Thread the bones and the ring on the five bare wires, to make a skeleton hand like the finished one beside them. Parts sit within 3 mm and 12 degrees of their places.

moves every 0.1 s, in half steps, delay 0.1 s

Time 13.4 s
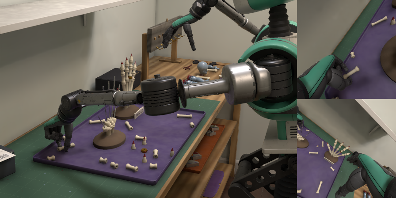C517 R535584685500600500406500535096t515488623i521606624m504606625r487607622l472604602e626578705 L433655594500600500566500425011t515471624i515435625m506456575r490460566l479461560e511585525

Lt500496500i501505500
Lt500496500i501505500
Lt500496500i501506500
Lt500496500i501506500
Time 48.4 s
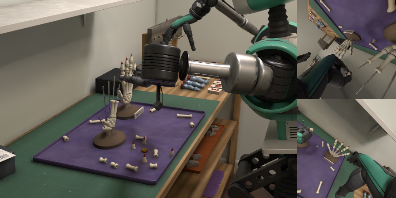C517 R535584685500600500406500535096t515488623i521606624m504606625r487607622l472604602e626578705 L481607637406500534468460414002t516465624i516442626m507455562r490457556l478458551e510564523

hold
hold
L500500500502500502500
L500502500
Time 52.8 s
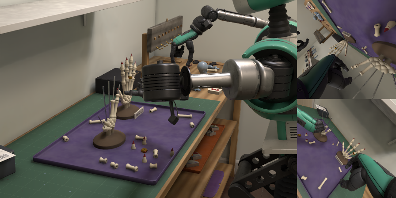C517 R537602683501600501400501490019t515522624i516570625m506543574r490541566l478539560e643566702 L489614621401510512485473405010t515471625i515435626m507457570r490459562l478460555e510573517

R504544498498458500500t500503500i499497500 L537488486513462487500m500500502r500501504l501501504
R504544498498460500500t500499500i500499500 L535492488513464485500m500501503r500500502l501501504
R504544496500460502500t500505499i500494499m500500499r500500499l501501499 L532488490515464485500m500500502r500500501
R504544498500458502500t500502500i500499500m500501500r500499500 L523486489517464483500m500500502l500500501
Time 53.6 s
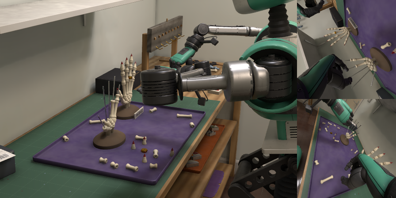C517 R539621682501600500423500436012t515528624i516566625m506543574r490540566l479539559e639573703 L499609613411535470529492405010t515471625i515435626m506457574r490459566l478461560e510581531

R504542498500460500500 L497472474521476475500
R504544498500460500500 L494472470523476475500
R504544496500458500500 L492472466523478473500
R502546496500458498500 L490470462521478473500
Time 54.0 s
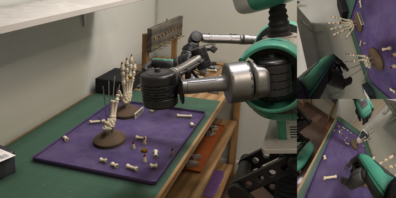C517 R539630681500600500445500417013t515527624i516566625m506543575r490540566l479539559e633582704 L499604607425556464544500410010t515471625i515435626m506457574r490459566l478461560e510582527

R502544498502458498500 L490468456521480473500
R502544498502460500500 L489468448521480471500
R504542498500460500500 L491468438520482469500e507498440
R504540496500462500500 L488466427520484469500
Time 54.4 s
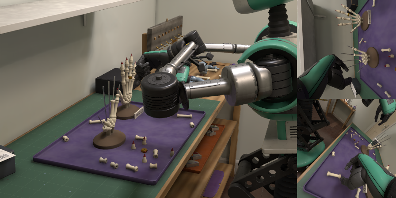C517 R540639681501600500471500404013t515527624i516566625m506543575r490540566l479539559e626590703 L497599597444575464556502417010t515471625i515435626m506457574r490459566l478461560e511583517

R502536498500468500500 L485466413520484469500
R502532498500476500500 L481468401520486467500
R502526498500484500500 L472466393522488467500
R500518498 L464466392524490469500
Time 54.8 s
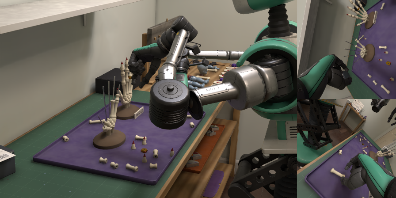C517 R540646681501600500489500401013t515527624i516566625m506543575r490540566l479539559e621595702 L494593578466590472564501423010t515471625i515435626m506457574r490459566l478461560e518583496

R500508500 L458468394525488471500e570480386
L457470398525486473500
L457470404527484473500
L465476414525486473500
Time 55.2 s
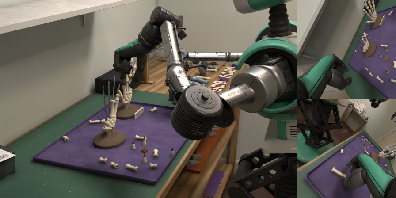C517 R540647681501600500490500400013t515527624i516566625m506543575r490540566l479539559e621596701 L487587558487598488572501430010t515471625i515435626m506457574r490459566l478461560e532578475

L472482423521488477500
L483488439515490483500
L492492456509494489500
L497496474
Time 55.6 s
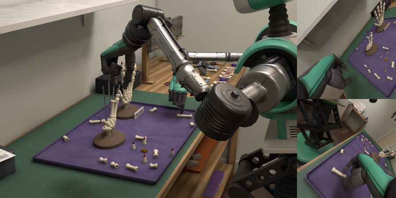C517 R540647681501600500490500401013t515527624i516566625m506543575r490540566l479539559e621596701 L483584546500600499576499435010t515471625i515435626m506457574r490459566l478461560e541575468

hold
L500500498500498500500
hold
hold
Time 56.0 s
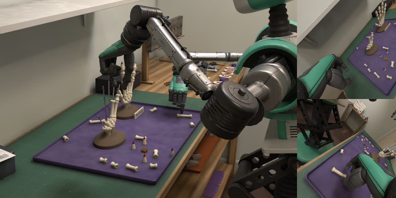C517 R540647681501600500490500401013t515527624i516566625m506543575r490540566l479539559e621596701 L483584544501600500577499436010t515471625i515435626m506457574r490459566l478461560e544573466

R500506498500498500500
R498516498
R498524498500498500500
R500524498
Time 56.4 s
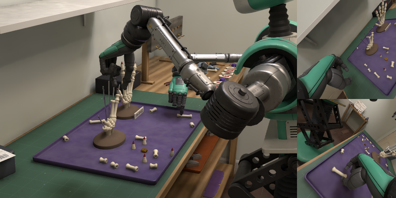C517 R540650680501600500491500400013t515527624i516566625m506543575r490540566l479539559e620597701 L483584544501600500577499436010t515471625i515435626m506457574r490459566l478461560e544573466

R500518498
R500512500
R500508500
hold
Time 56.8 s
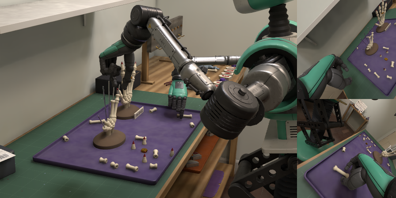C517 R540653680501600500491500400013t515527624i516566625m506543575r490540566l479539559e620598701 L483584544501600500577499436010t515471625i515435626m506457574r490459566l478461560e544573466

R502502500
R502502500
R500504500t500506499i500496499m500500498r500500499l500500499
Rt501511498i501491498m500500497r500500497l500500497
R500502500t501513497i501488497m500500497
Ri501492498m500500497r500500497
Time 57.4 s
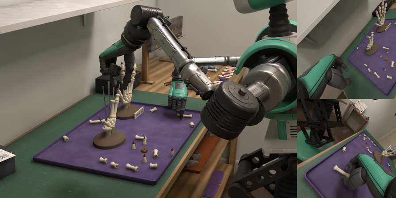C517 R540654680501600500491500400003t516533623i516561624m506543572r490540564l479540558e620598700 L483584544501600500577499436010t515471625i515435626m506457574r490459566l478461560e544573466

Rt499490502i499508502m500500502r500500502l500500502
Rt499488503i499511503r500500502l500500502
Rt499487503i498511503
Rt499503501i499499501r500500501l500500501
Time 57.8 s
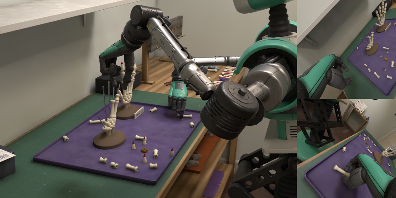C517 R540653680500600500491500400011t515528624i516565625m507543574r490540565l479539558e620598701 L483584544501600500577499436010t515471625i515435626m506457574r490459566l478461560e544573466

Rt500508500i500495500
Rt500510499i500493499
Rt500508499i501493499
Rt500507499i500495500
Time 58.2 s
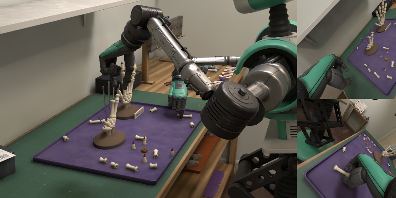C517 R540653680500600500491500400006t515531625i515562626m507543574r490540566l478539559e620598701 L483584544501600500577499436010t515471625i515435626m506457574r490459566l478461560e544573466

R502502498i500496500
Rt500502499i500499500
R500502500t501506498i501496498m500500499r500500499l501500499
Rt501509497i501493497m500500497r500500497l501500497
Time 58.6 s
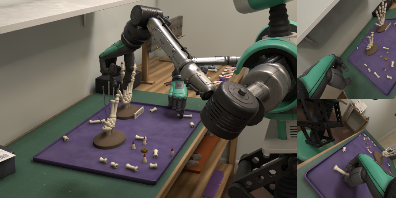C517 R540653680500600500491500400001t514534625i516558626m507543574r490540566l478539559e620598701 L483584544501600500577499436010t515471625i515435626m506457574r490459566l478461560e544573466

hold
Rt501509498i501492498m500500497r500500497
Rm500500497r500500497l500500498
Rm500500497l500500498
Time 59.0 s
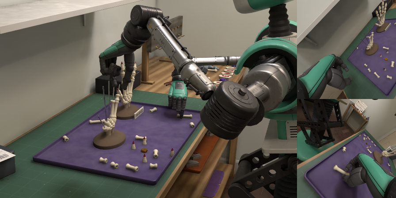C517 R540653680501600500491500400000t515536624i516558625m507543571r490540562l479539556e620598701 L483584544501600500577499436010t515471625i515435626m506457574r490459566l478461560e544573466

Rm500500497r500500497l500501498
hold
R500496500m500500497r500501497l500501498
R500486500
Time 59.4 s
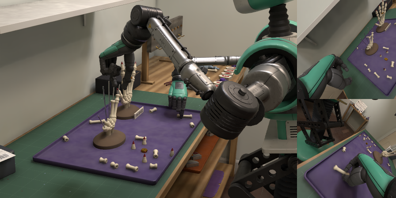C517 R540653680501600500491500400000t515536625i516557625m507544567r490540559l479541554e620598701 L483584544501600500577499436010t515471625i515435626m506457574r490459566l478461560e544573466

R494468492m500500497r500501498l500501498
R481448481500500502500
R464432462500500506500m500501499r499502500
R451426446503504514500t501505498i501496498r499502500
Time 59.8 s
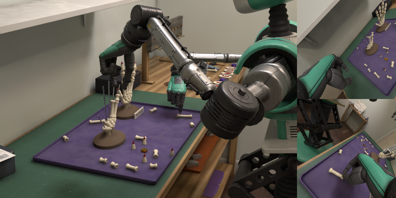C517 R536644676499600500491500400000t515541623i517553624m507544564r490541557l478542552e618597701 L483584544501600500577499436010t515471625i515435626m506457574r490459566l478461560e544573466

R445428439505508522500t500501501i500500501m499500510r500499509l501497508
R464454458503506518500i500500502
R487482483t500502501
Rt500501500i500498500l500500502
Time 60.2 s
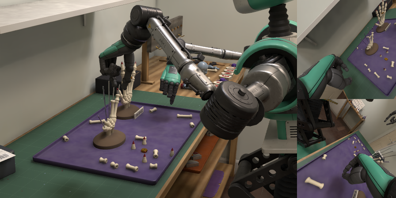C517 R528634668489599503488501401000t515541625i516554626m506544574r490540566l479538559e615597701 L483584544501600500577499436010t515471625i515435626m506457574r490459566l478461560e544573466

R500500502t500507498i501493498m500500499r500500499l500501499
R504502504t500508497i501492497r500500498
R515510515500498498500t500501499i500499499r500500499
R532522530500496494500t500491500i499510500m500500501r500500501l500500501
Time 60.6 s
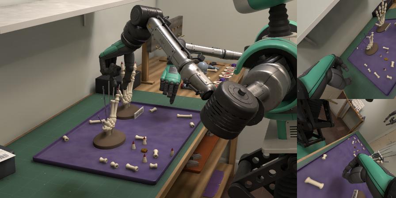C517 R529635669489599503488501401000t515542624i516553626m506544573r490540565l479539558e616597701 L483584544501600500577499436010t515471625i515435626m506457574r490459566l478461560e544573466

R549538552497492486500t500486500i498514500
R555550559495490484500t500487500i499512500
R542552544497492486500
R521542521499494490500
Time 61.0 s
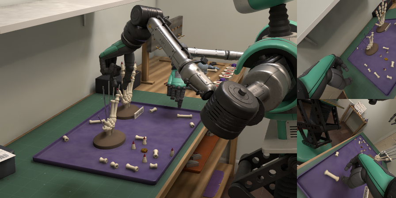C517 R539644679498600500494500400012t515528624i515565625m506544574r490540566l479539559e621596701 L483584544501600500577499436010t515471625i515435626m506457574r490459566l478461560e544573466

R506522506
hold
R500500500
hold
R500504500
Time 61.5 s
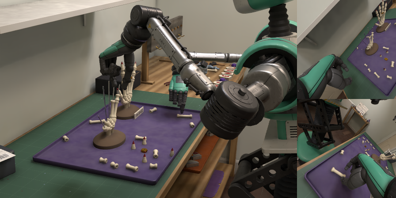C517 R540647680500600500495500400013t515527624i515566625m506544574r490540566l479539559e620597701 L483584544501600500577499436010t515471625i515435626m506457574r490459566l478461560e544573466

R500516498
R500528498
R500530498
R500524498
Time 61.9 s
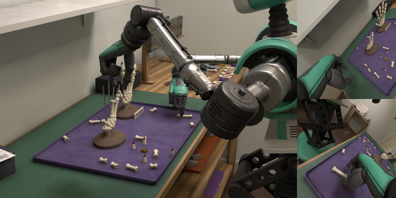C517 R540651680500600500495500400013t515527624i515566625m506544574r490540566l479539559e620599700 L483584544501600500577499436010t515471625i515435626m506457574r490459566l478461560e544573466

R500516500
R500510500
R500506500
hold
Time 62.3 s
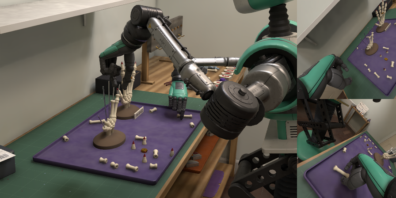C517 R540653679500600500495500400013t515527624i516566625m506544574r490540566l479539559e619600700 L483584544501600500577499436010t515471625i515435626m506457574r490459566l478461560e544573466

Ri499502500
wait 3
Rt500503500i500498500
R500504502t500504500i500497500
R500502502
Rt500505500i500496500
Rt500504500i500496500
